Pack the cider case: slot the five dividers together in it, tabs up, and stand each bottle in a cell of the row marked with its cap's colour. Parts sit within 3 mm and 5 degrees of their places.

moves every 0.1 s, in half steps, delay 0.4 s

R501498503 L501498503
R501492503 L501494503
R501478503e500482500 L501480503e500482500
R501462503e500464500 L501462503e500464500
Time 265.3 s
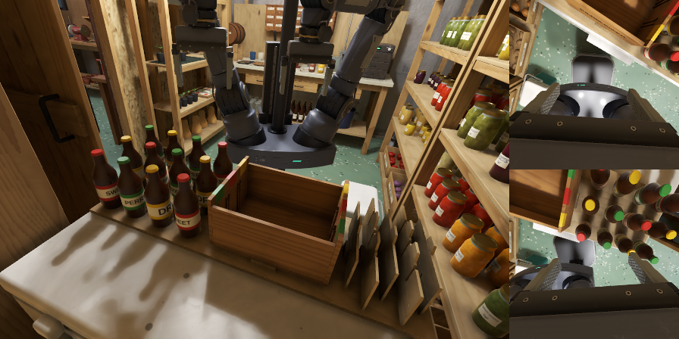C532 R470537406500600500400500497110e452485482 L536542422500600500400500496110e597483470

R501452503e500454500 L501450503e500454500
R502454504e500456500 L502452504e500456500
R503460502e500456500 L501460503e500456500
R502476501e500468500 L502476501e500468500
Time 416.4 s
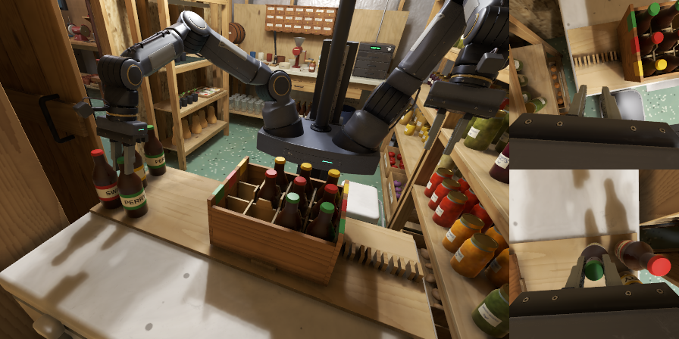C532 R421585376491597476407500537026e451511463 L596552359479594473420500560024e642474442

R502482501
R504462500
R513428498e511478504
R524402495e519470504
R543390490
R560400483
R578414475
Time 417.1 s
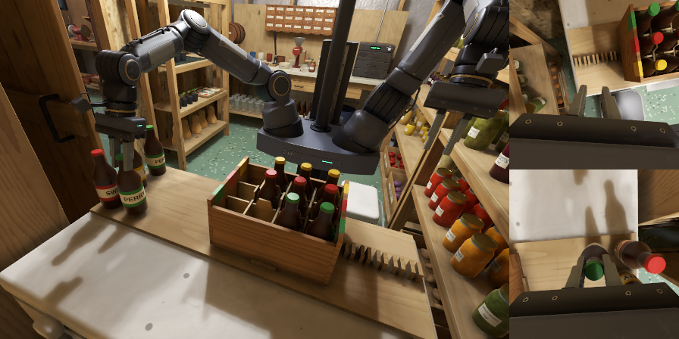C532 R421581376491597477407500537026e451510463 L596552359479594473420500560024e642474442

R589432472
R597446470
R601452472e525482480
R604454471
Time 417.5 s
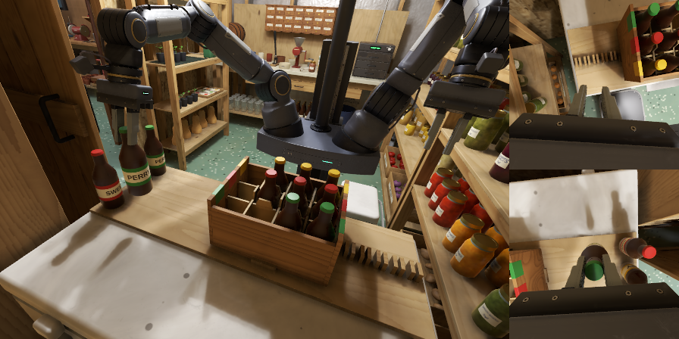C532 R430561374491597477407500537026e456502463 L596552359479594473420500560024e642474442

R605456470
R603456469
R605458470
R606468468
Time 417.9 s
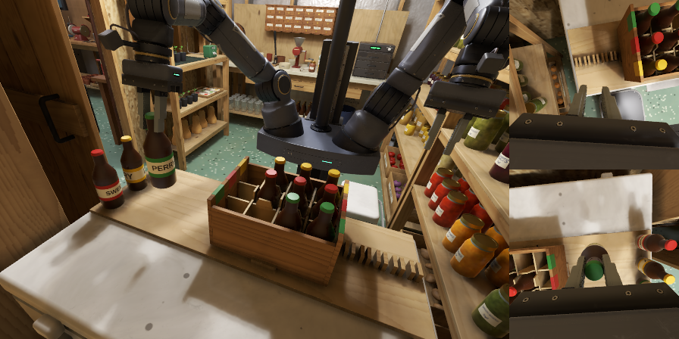C532 R450551368490597477407500537026e463497460 L596552359479594473420500560024e642474442

R607482469
R605504470e528506454
R605518470
R602526470
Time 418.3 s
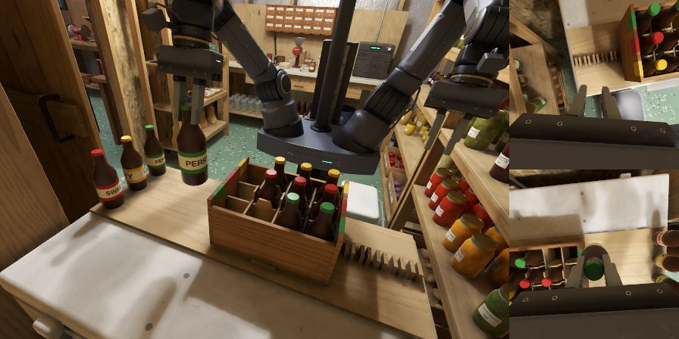C532 R471543361490597477407500537026e470493454 L596552359479594473420500560024e642474442

R598524473
R575518481
R548510488
R521502496
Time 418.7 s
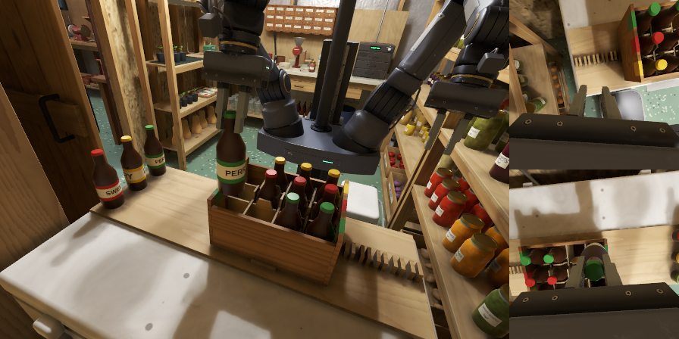C532 R492545354490597476407500537026e476494445 L596552359479594473420500560024e642474442

R506498501
hold
hold
R501506503
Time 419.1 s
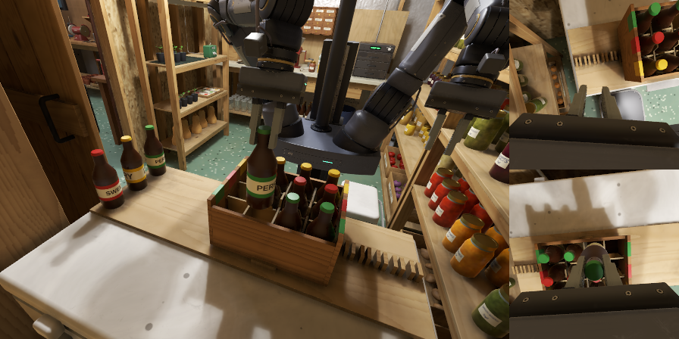C532 R506549350490597476407500537026e483495437 L597552359479594473420500560024e642474442

R500520504499500502500
R500534504
R500542504e488514493
R502548504
R501556503
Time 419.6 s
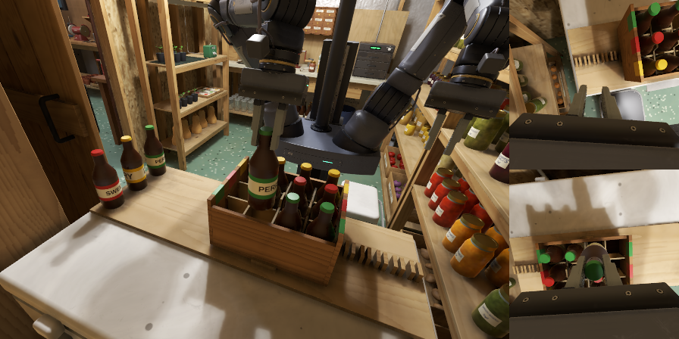C532 R506550350491597476407500537026e483495437 L596552359479594473420500560024e642474442

R501570503
R500584504
R500580504
R500564504e489526482
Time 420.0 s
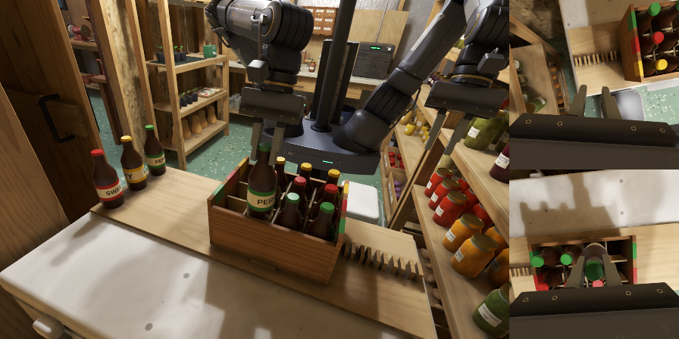C532 R506559350490596476407499537026e481497436 L596552359479594473420500560024e642474442

R500544504
R501526503500500500522
R501512503
hold
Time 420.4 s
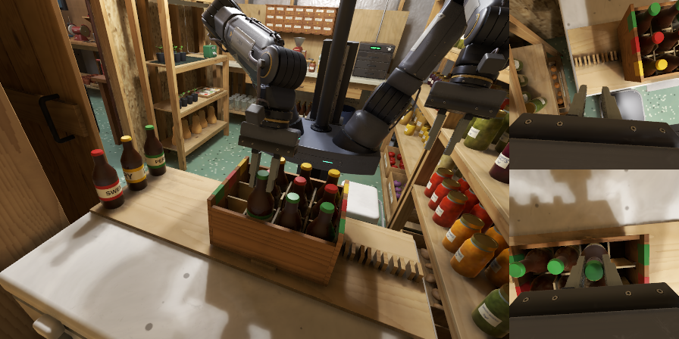C532 R506576350490596476407499537026e479501433 L596552359479594473420500560024e642474442

hold
hold
hold
hold
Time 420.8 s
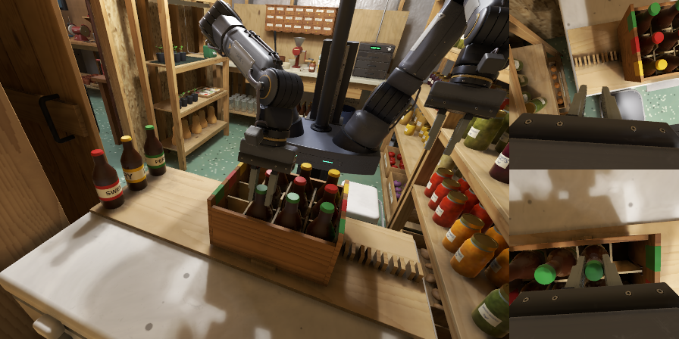C532 R506583350490596476407499537026e478504431 L596552359479594473420500560024e642473442

hold
R499484502
R498466503
R492444509
R485434519
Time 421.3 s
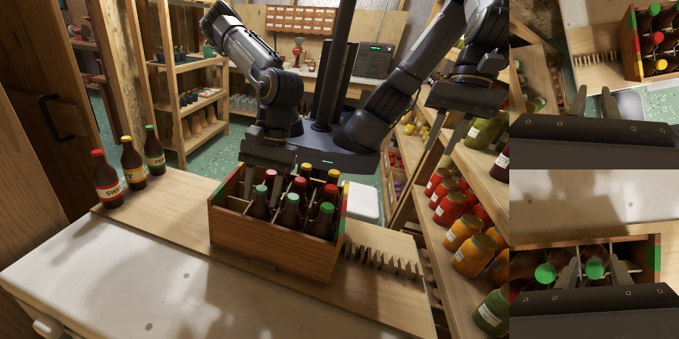C532 R506583350490596476407499537048e478504431 L596552359479594473420500560024e642473442

R460448537
R440472558
R424492574e456478578
R419498578
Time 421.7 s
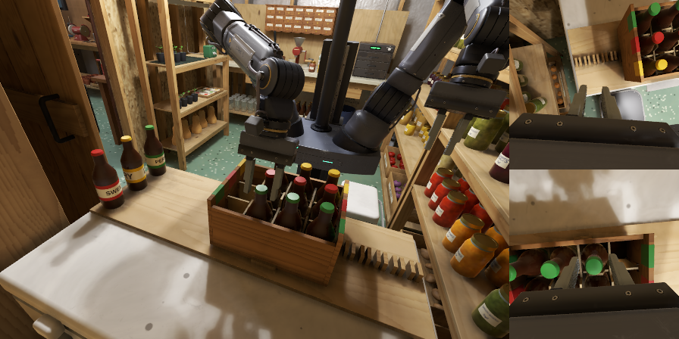C532 R506577351490597476407499537048e479502433 L596552359479594473420500560024e642473442

R416502579
R420500576
R418500580
R418500580
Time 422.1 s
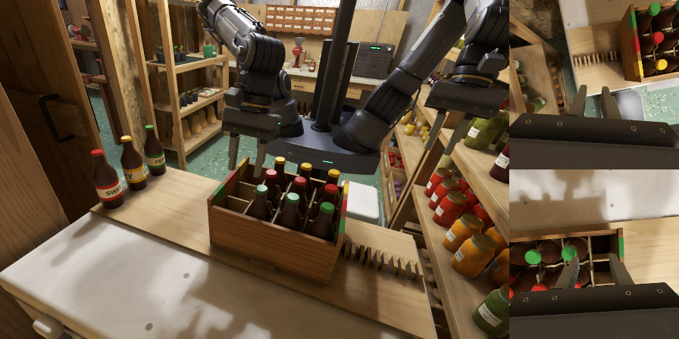C532 R495570360490596476407499537048e473496446 L596552359479594473420499560024e642474442

R417500582501500498500e493482581
R418502580e498486577
R419502578e505486569
R416502579e514484565
